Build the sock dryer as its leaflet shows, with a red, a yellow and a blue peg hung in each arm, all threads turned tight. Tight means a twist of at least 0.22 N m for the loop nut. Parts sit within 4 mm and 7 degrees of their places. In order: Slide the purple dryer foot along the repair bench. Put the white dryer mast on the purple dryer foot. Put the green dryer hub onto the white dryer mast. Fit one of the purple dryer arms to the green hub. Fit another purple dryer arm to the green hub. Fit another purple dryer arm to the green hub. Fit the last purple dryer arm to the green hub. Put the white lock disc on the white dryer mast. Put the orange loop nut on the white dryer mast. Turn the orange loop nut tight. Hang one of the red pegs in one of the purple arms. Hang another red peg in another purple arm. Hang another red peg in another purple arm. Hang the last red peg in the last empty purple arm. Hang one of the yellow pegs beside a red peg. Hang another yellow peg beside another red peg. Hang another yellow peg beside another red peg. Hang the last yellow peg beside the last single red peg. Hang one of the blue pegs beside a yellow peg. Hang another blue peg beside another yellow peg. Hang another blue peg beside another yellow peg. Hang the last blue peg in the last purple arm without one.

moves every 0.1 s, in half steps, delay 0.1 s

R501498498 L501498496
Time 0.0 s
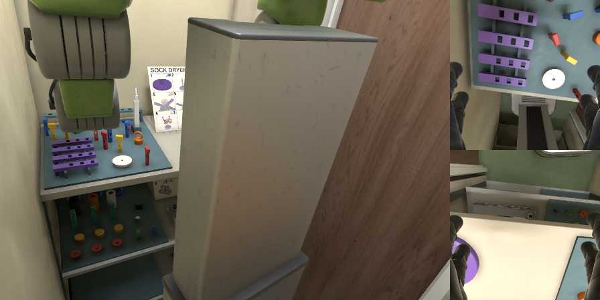C529 R508619481500600500419500441126t518426647i518574647m482574647r482426647e534582413 L391596482500600500581500559126t518574647i518426647m482426647r482574647e425549414

R503500505500504500500t500506500i500494500m500494500r500506500
R508502517502512501500t500512500i500489500m500489500r500511500
R515506537502528501500i500489500m500489500r500511500e493498527
R522510562504546501500t500509499i500489499m500489499r500511499e488494542
R532514588506564502500t500506500i500489500m500489500r500511500e487500563
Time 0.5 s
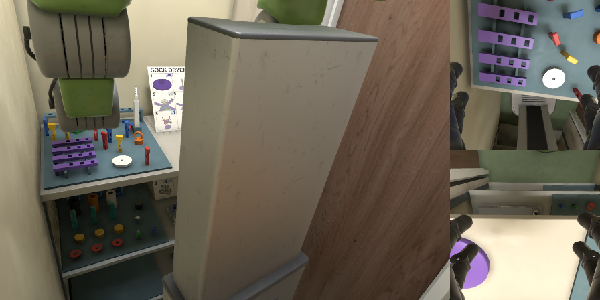C529 R511620489500600501409500458107t518438647i518561647m482561647r482439647e532582418 L391596481500600500581500559126t518574647i518426647m482426647r482574647e425549414

R539518606506576502500t500506500i500489500m500489500r500511500
R542518619506584502500t500506500i500488500m500488500r500512500
R544518624508586500500t500506500i500489500m500489500r500511500
R545520622509588498500t500507500i500489500m500489500r500511500 L501500498
R543518622509588496500t500508500i500488500m500488500r500512500
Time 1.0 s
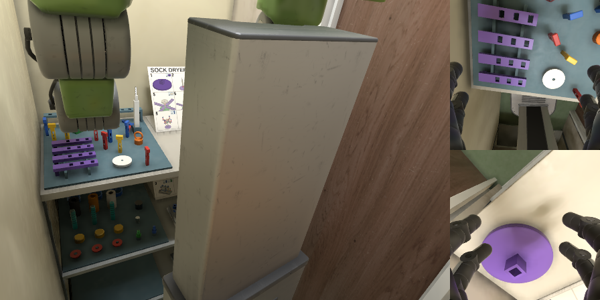C529 R521626520501600504405500530081t518448647i518545647m482545647r482455647e530585443 L391596482500600500581500559126t518574647i518426647m482426647r482574647e425549414

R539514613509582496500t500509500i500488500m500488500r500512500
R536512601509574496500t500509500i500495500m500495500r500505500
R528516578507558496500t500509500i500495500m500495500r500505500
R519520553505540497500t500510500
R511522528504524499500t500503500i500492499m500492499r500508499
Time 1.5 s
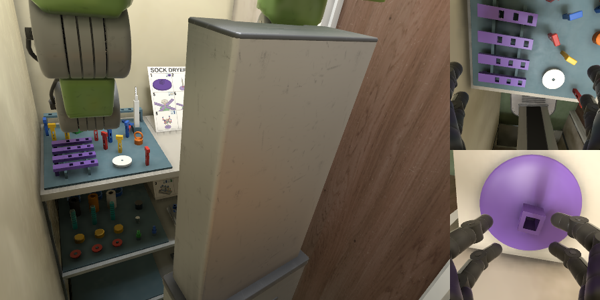C529 R530631544508600505438501578056t518462647i518534647m482534647r482466647e531580464 L391596482500600500581500559126t518574647i518426647m482426647r482574647e425549414

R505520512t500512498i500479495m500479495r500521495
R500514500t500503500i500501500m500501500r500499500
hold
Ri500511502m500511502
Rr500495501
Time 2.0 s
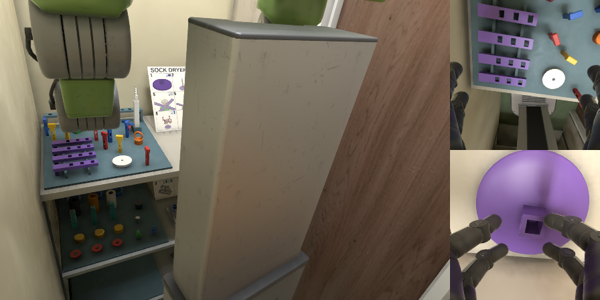C529 R531634546508600506441500581048t518468647i518531646m482531646r482469647e531580465 L391596482500600500581500559126t518574647i518426647m482426647r482574647e425549414

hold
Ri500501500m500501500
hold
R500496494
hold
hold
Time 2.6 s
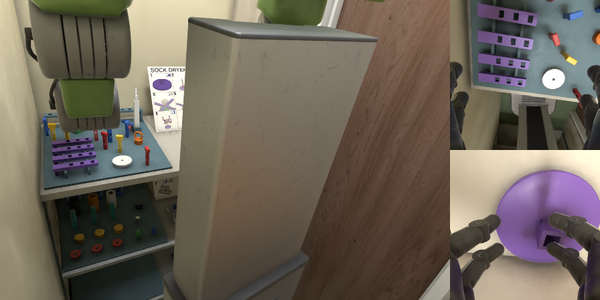C529 R531634545508599506441500581050t518467647i518533646m482533646r482467647e531581464 L391596482500600500581500559126t518574647i518426647m482426647r482574647e425549414

hold
R500498506501504496500t500502500i500498500m500498500r500502500
R502498517504510495500t500505499i500494499m500494499r500507499
R502500530506516493500t500502500i500498500m500498500r500502500
R504500538507518491500t500505499i500494499m500494499r500507498
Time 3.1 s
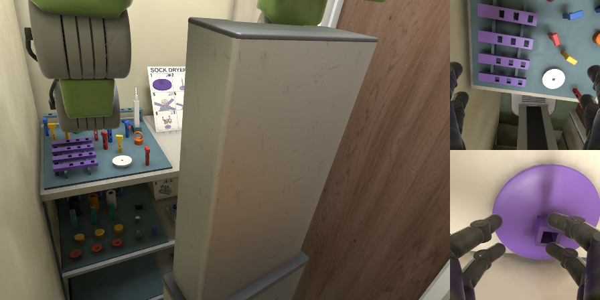C529 R531635549512599507446500584043t518471646i518529646m482529646r482471646e530579467 L391596482500600500581500559126t518574647i518426647m482426647r482574647e425549414

R504500538507518491500t500499500i500501500m500501500r500498500
R503500534507516491500
R500506523504512495500
R499510510503508497500i500502501m500502501
R502518501
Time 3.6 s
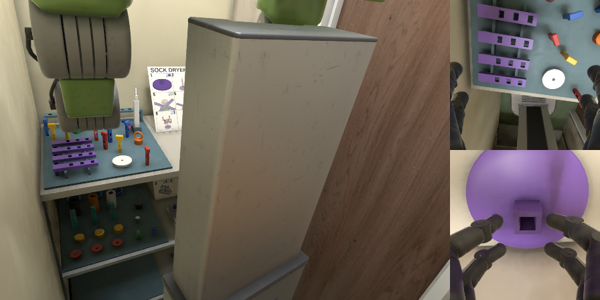C529 R532637557519598508458501591044t518470646i518530646m482530646r482470646e528573475 L391596482500600500581500559126t518574647i518426647m482426647r482574647e425549414

R501524496
R501522498
R499520498
R499516496
R499510496
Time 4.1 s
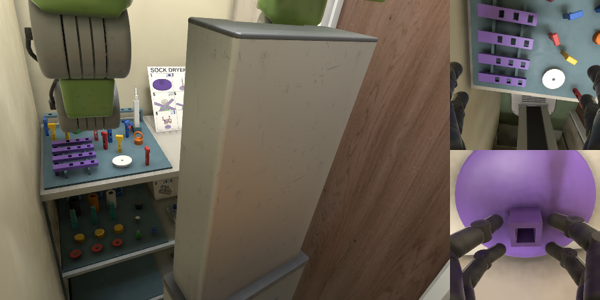C529 R532643557519598508458500591045t518470646i518531647m482531647r482470646e528573475 L391596482500600500581500559126t518574647i518426647m482426647r482574647e425549414

hold
R501498496
hold
hold
Rt500502500i500497500m500497500r500502500
Rt500507500i500491500m500491500r500508500
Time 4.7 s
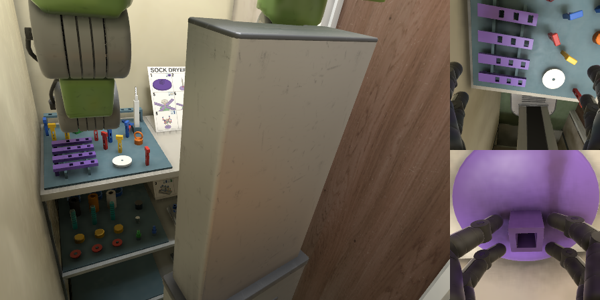C529 R532644557519598509458500591045t518470646i518531647m482531647r482470646e528573475 L391596482500600500581500559126t518574647i518426647m482426647r482574647e425549414

Rt500511500i500488500m500488500r500512500
Rt500502500i500498499m500498499r500502500
Rt500506498i500489496m500489496r500510497
Rt500515494i500474489m500477490r500522491
Rt500525489i500462481m500464482r500535482
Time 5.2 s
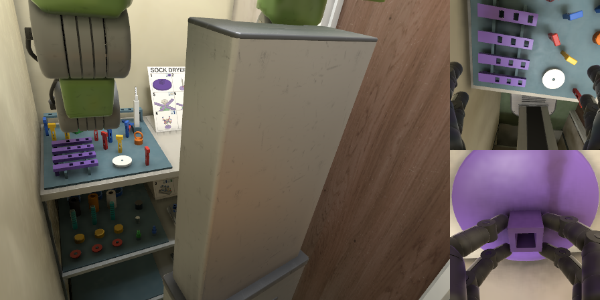C529 R532644558519598509458500591029t518478645i518523646m482518644r482482645e528573475 L391596482500600500581500559126t518574647i518426647m482426647r482574647e425549414

Rt500525488i500462480m500469484r500530484
Rt500529487i500458478m500480491r500520491
Rt500527489i500460480m500480490r500520490
hold
hold
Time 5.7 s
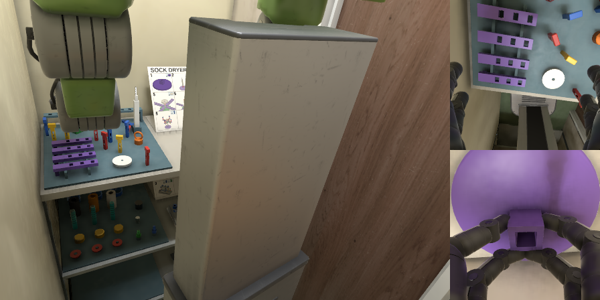C529 R533644558519598509458500591027t519480646i518523646m482505641r482494641e528573475 L391596482500600500581500559126t518574647i518426647m482426647r482574647e425549413

Rt499524489i500461481m500482490r500518490
R494496492t499523490i500464483m500485491r500516491
R490496485t499521491i500466485m500487493r500514493
R482496476t500520492i500467486m500488494r500513494
R476496466t500519492i500468486r500512494
R471496457m500489494
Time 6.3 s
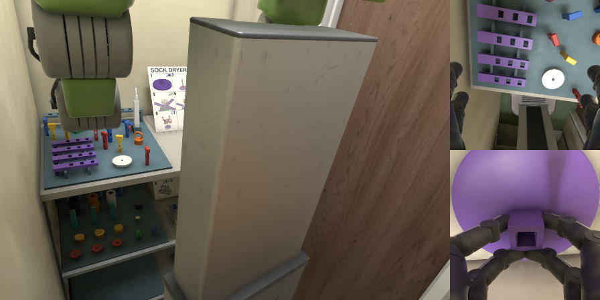C529 R530644555519598509458500591028t519480646i518523646m482505641r482494641e527577472 L391596482500600500581500558126t518574647i518426647m482426647r482574647e425549414

R466496451t499518493i500469487m500490495r500511494
R464496451
R466496451r500510495
R469498456
R475498464t500517493i501470488
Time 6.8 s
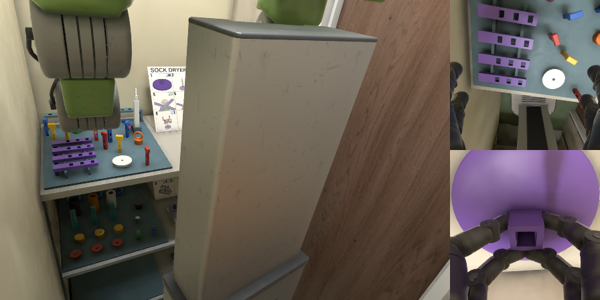C529 R522644544519598509458500591028t518479646i518523646m482505641r482494641e525584462 L391596482500600500581500559126t518574647i518426647m482426647r482574647e425549414

R481496472
R487498480
Rm500491495r500509495
R494498492
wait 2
R499496496500500500500
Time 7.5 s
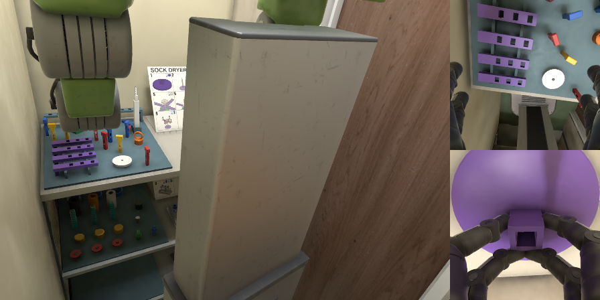C529 R520644541519598509458500591028t519479646i518523646m482505641r482494641e524585459 L391596482500600500581500558126t518574647i518426647m482426647r482574647e425549414

hold
hold
hold
R501498496
hold
hold
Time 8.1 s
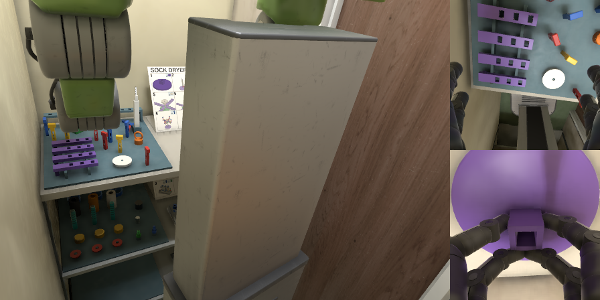C529 R520644541519598509458500591028t519479646i518523646m482505641r482494641e524585460 L391596482500600500581500559126t518574647i518426647m482426647r482574647e425549414

Rm500492495r500509495
Rt499517494i500471489m500492496 Lt500499500i500501500m500501500r500499500
Rt500508498i500486496m500497498r500503498 Lt500494500i500506500m500506500r500494500
Rt500499500i500500501m500501500r500498500 Lt500488500i500512500m500512500r500488500
Ri500501500m500503500r500497500 Lt500488500i500512500m500512500r500488500
Rt500498499i500501499m500503500r500497500 Lt500491500i500511500m500511500r500489500
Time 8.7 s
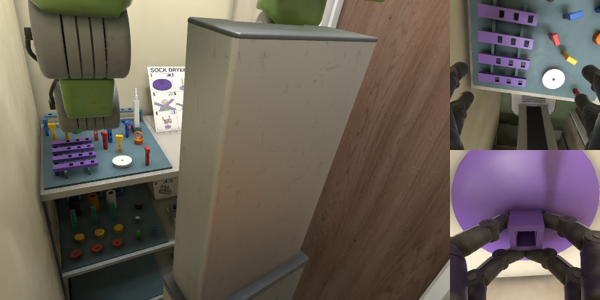C529 R521644541519598509458500591031t519478646i518525647m482506641r482492641e525585460 L391596482500600500581500559111t518563647i518437647m482437647r482563647e425549414

Ri500501499m500504500r500497500 Lt500494500i500511500m500511500r500489500
Rt500497500i500502500m500504501r500496501 Lt500495500i500511500m500511500r500489500
Rt500491501i500508500m500521505r500481504 Lt500495500i500511500m500511500r500489500
R497496497t500490501i500511500m500529506r500474505 Lt500494500i500511500m500511500r500489500
Rt499493501i500507500m500532505 Lt500493500i500511500m500511500r500489500
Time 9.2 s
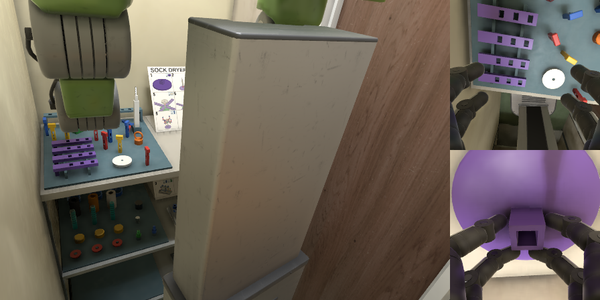C529 R521644541519598509458500591046t519470646i518532647m482522645r482477644e524585459 L391596482500600500581500559086t518554647i518452647m482452647r482548647e425549414

Ri500502500m500518502r500489502 Lt500492500i500511500m500511500r500489500
Ri500498500m500502500r500498501 Lt500491500i500512500m500512500r500488500
Rm500495500 Lt500491500i500512500m500512500r500488500
Rm500494500 Lt500491500i500505500m500505500r500495500
Lt500490500i500505500m500505500r500495500
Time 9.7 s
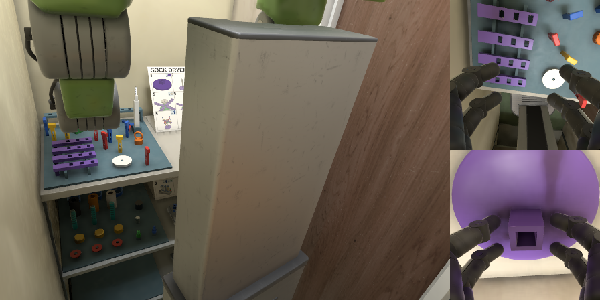C529 R520644541519598509458500591050t518467647i518533647m482535647r482467647e524585460 L391596482500600500581500559058t518541647i518468647m482468647r482532647e425549414

Lt500488500i500503500m500503500r500497500
Lt500497499i500508498m500508498r500492498
Lt500488497i500522494m500522494r500478494
Lt500498500i500502500m500502500r500498500
Lt500489498i500508498m500508498r500492498
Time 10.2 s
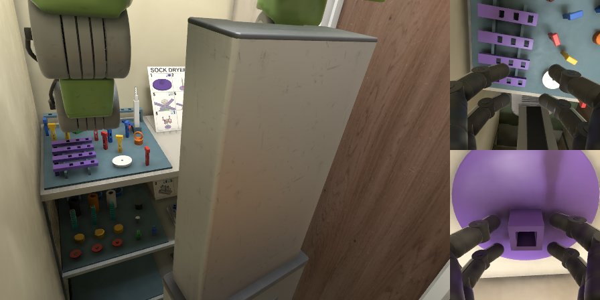C529 R520644541519598509458500591050t518467647i518533647m482533647r482467647e524585460 L391596482500600500581500559029t518527645i518482644m482482644r482518644e425549414

Lt500502501i500489503m500489503r500511503
R499492496
R496486493 Li500491502m500491502r500509502
R496474493
R497464495
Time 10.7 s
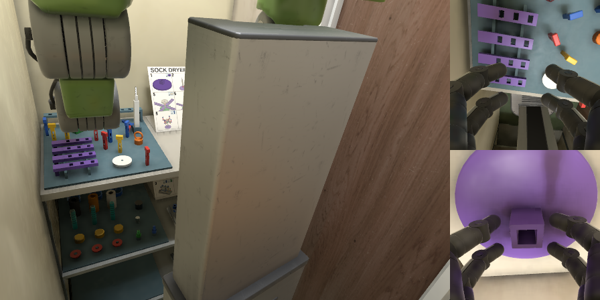C529 R520641540519598509458500591050t518467647i518533647m482533647r482467647e524585459 L391596482500600500581500559041t518529646i518472647m482472647r482528647e425549414

R493456490500496500500
R484456475500490500500
R467456445498480499500
R451450416498470499500
R439456383498458499500
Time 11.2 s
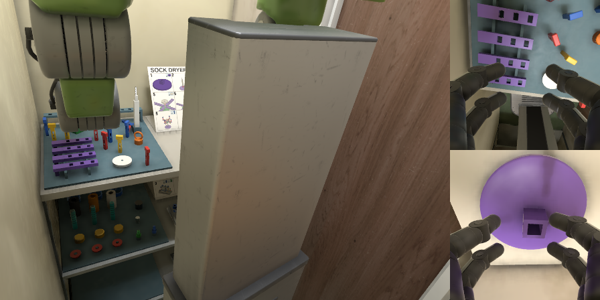C529 R515631533518598511449500586050t518467647i518533647m482533647r482467647e523586455 L391596482500600500581500559042t518529646i518471647m482471647r482529647e425549414

R434470355498448499500
R441494338498442499500
R453516333496440499500
R469548336490438499500
R482580339486438498500
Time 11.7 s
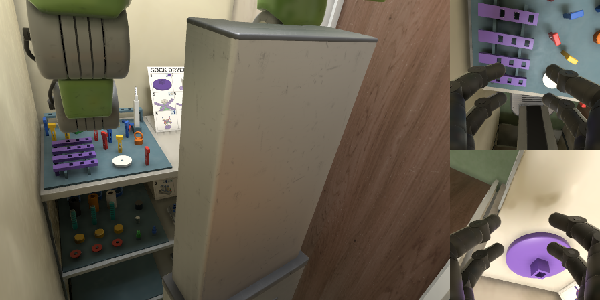C529 R499630491510598517411501547050t518467647i518533647m482533647r482467647e531594417 L391596481500600500581500559042t518529646i518471647m482471647r482529647e425549414

R498612342482440499500
R512636344478440498500
R529650352475440499500
R542652362475440499500
R550652381475440499500
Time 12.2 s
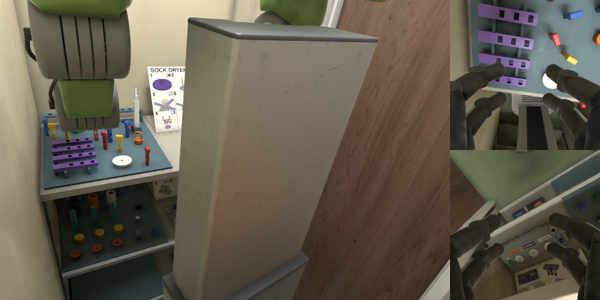C529 R503664452506600503400507493050t518467647i518533647m482533647r482467647e551597393 L391596482500600500581500559042t518529646i518471647m482471647r482529647e425549414

R551654406473440499500
R540648436473440499500
R525636463477440500500
R513608483481446501500
R506578493485454502500
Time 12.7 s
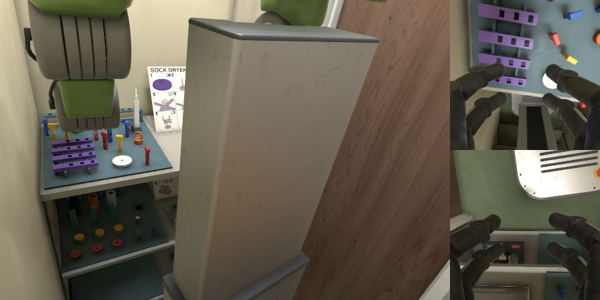C529 R512698437511599487416502446050t518467647i518533647m482533647r482467647e550599393 L391596482500600500581500559042t518529646i518471647m482471647r482529647e425549414

R502544499491466504500
R501520498495478503500
R501504496499490502500
R501500496
hold
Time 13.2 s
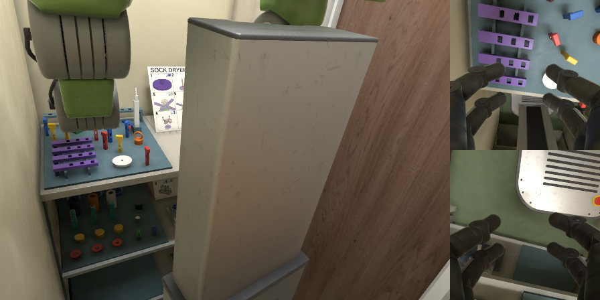C529 R512707437512598483430497429050t518467647i518533647m482533647r482467647e545602398 L391596482500600500581500559042t518529646i518471647m482471647r482529647e425549414

R500500500500500500500
hold
hold
hold
hold
L504496495
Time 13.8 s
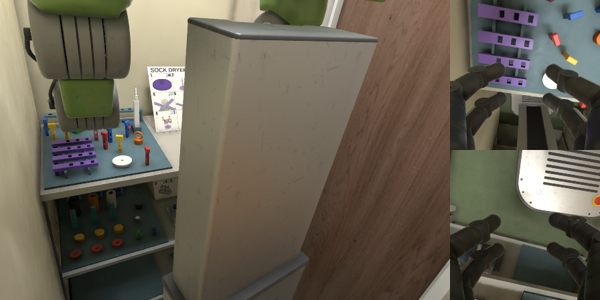C529 R512707437512598483430497429050t518467647i518533647m482533647r482467647e545602398 L391596482500600500581500559042t518529646i518471647m482471647r482529647e425549414

L502496494
R500500500
hold
hold
R501496498 L501496498
